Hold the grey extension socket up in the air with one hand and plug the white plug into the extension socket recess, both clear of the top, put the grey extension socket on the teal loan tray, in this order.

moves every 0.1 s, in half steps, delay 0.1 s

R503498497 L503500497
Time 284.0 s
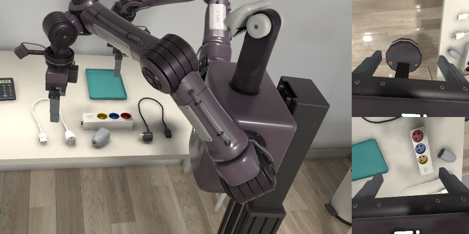C534 R479678577500600500508500400110e553590578 L451653467500600500492500600110e514585421

R503504497 L503504497
R502516499e494518500 L504518499e498522507
R502532499e494536500 L504534499e500538506
R503544497e494546502 L503546497e497548503
R503548497e493546504 L503548497e493548501
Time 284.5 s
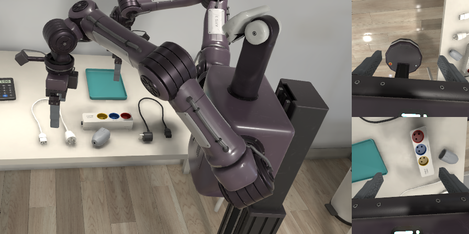C534 R479686577500600500508500400110e553597579 L451660467500600500492500600110e513591420

R503544497e493542501 L503544497e494544502
R503536500e494538500 L502536496e500540506
R504532499e496538498 L505534496e501540507
R504528499e497536497 L506530498e503540510
R502516499e496526495 L503516497e504530515
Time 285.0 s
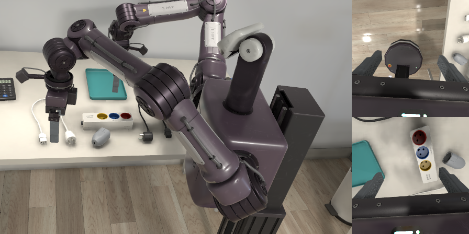C534 R479697577500600500508500400110e553608579 L451672467500600500492500600110e513602420

hold
R503498497
hold
hold
R502500496500498500460 L504502499501502502460
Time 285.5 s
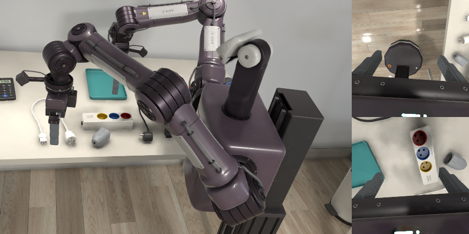C534 R479697577500600500508500400110e553609578 L451672467500600500492500600110e514603421

R501504489500492503460 L504504502504508502460
R499508477500484503460 L505506506510518502460
R496518461500470506500 L506512513516534507466
R493528443499456508471 L507518520522550510500
R492534428496444508500 L509522526527560516500
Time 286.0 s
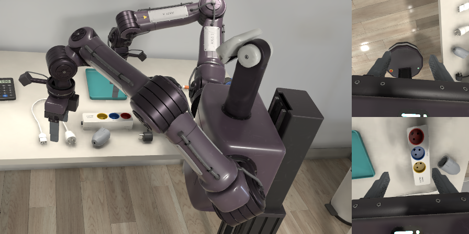C534 R478702569496600499531500405070e553611580 L452675470497599512518489598069e511604409

R492540423495436510500 L509524532531568524500e488520415
R495542420493432511500 L510522533532570528500e494524421
R496542422492434509500 L511522535530570532500e494528429
R497536429491442508500 L510522533528568539500e494530437
R499530440492450506500 L510522533528566545500e493532443
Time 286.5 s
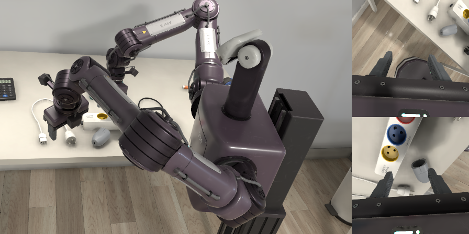C534 R476713548492599489580500440069e547615582 L454681480488589544578481560069e509611388

R501522457495464504500 L512522532527564548500e494534450
R501512473497478503500 L510522531524560550500
R502504487 L510522531524556556500
R502500496498498501500 L510520531522554560500
L510520531522550563500e490536479
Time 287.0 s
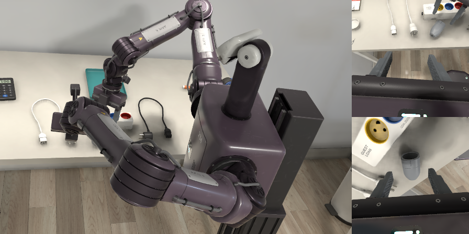C534 R475717542492598484590500457069e543616582 L456687489482568571598520506069e508620376

R503498500 L510520531522546566500e487536488
L511520528520540570500e484540490
L509520526520536573500e479546497
L511520528518532574500
L511518528518526577500e473572502
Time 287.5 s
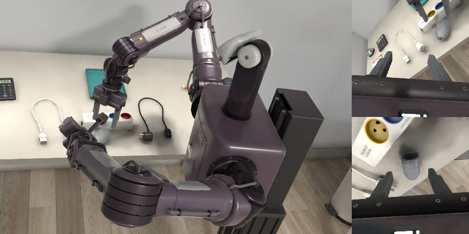C534 R475717542492598484590500457069e543616582 L459694499477535591555582483069e503631375

L512516527518522579500e472580508
L512516524518518579500e475584511
L511516522516512571500e481586511
L511514519512506561500e488588508
L509508513509502545500
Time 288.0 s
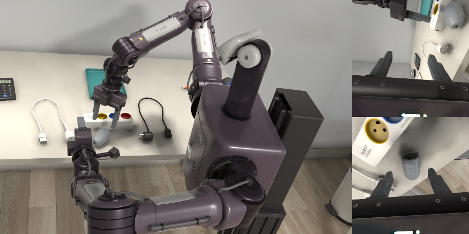C534 R475717542492598484590500457069e544616582 L461698505475507597496600492069e498654376

L505502506508500528500
L504500502503500513500
L503500500501500504500
hold
hold
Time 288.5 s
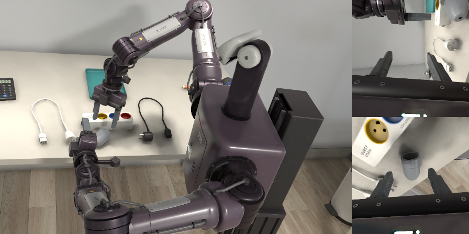C534 R475717542492598484590500457069e544616582 L461699506475500597483598495069e497658378

hold
hold
R503496497 L503496497
L505496496
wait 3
R503510497500498500500
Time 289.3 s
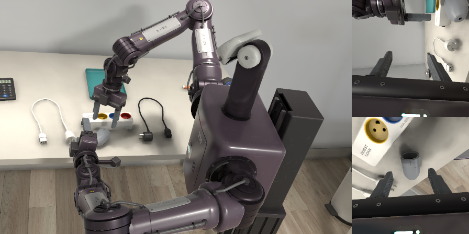C534 R475717542492598484590500457069e544616582 L462699506475500597483598495069e497658377

R503524495
R502542490e467510499
R501558489
R499558490
R498546491
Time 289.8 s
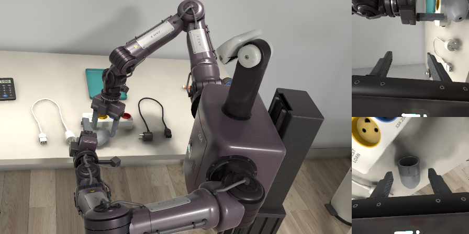C534 R475729540493598484591500457069e536620582 L462699506475501597483598495069e497658378

R500528494
R502512496500498500460
R503504497500498500460
R503500497501500502460
hold
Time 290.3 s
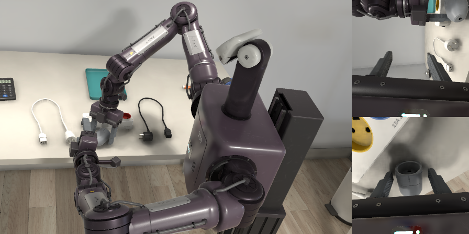C534 R475734539493598484591500458069e533622582 L462699506475500597483598495069e497658378

hold
R502498499500500500460
R502498499500500500460
R502498499500500500490
R502498499500500500490
R503498500500500500490
hold
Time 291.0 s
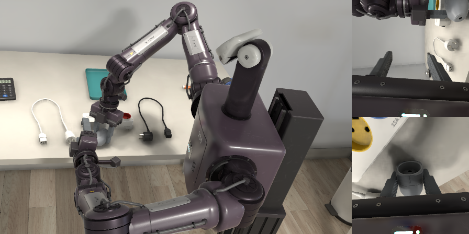C534 R475734539493598484591500458044e533622582 L462699506475500597483598495069e497658378

hold
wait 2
R503490497
R503478497
R502460499
R500446497500498500500
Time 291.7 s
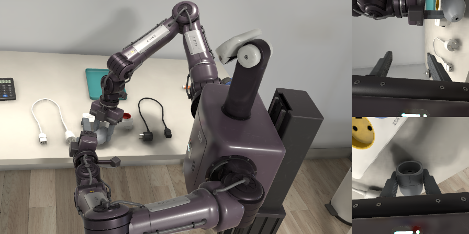C534 R475728539493598484591500458044e535620582 L462699506475500597483598495069e497658378

R494438490500490503500
R484434482502480506500
R473438471504468507500e488460468 L502500499
R463446460503458510500e476460463 L500500500
R457450455502450512500e473466462 L501500502
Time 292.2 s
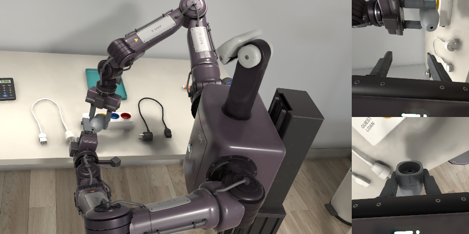C534 R467712531490598484599507486044e536611576 L461699506475500597483598495069e497658378

R455452454500448513500 L503500503
R461458460498452513500
R466464466499460511500e478500490 L501500502
R476472475499472508500e480506498
R487482485498484504500
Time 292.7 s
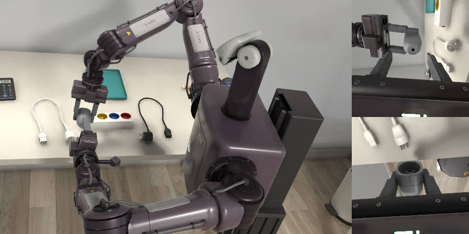C534 R457702523488597479596517523044e531608571 L461699507475500597483598495069e497658379

R496490493498492504500
hold
R503498497500500500500
hold
hold
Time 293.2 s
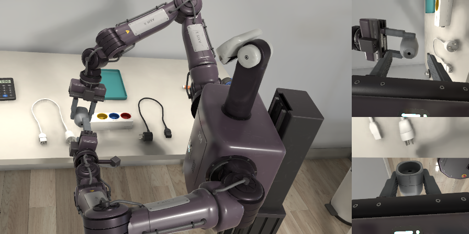C534 R457702522488597479595518525044e530607571 L461699507475500597483598495069e497658379

L500498506
R503498500 L499496517
L495498531
L492498543
L490496550
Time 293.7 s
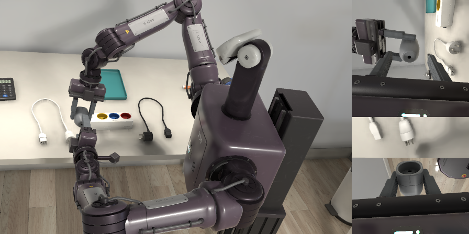C534 R457702522488597479595518525044e530607571 L460699514475500597483598495069e495660384

L489498552
L489498549e487506550
L489498546e490508547
L491496539e494510536
L495498531e496508532
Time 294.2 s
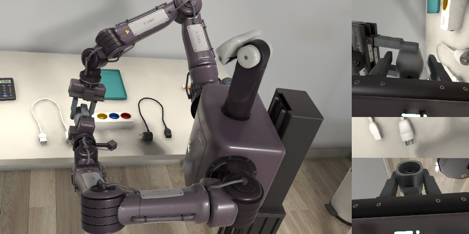C534 R457702522488597479595518525044e531607571 L456699529475500597483598495069e492663396

L497500518
L500498506500500500460
L501498502498500501460
L501498502498500501460
hold
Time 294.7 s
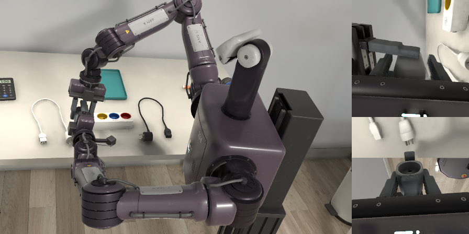C534 R457702522488597479595518525044e530607571 L456699531475501597483598495047e492663399

L502498499500500500460
L503498497500498500490
L503498497500498500490
L503498497500500500490
hold
hold
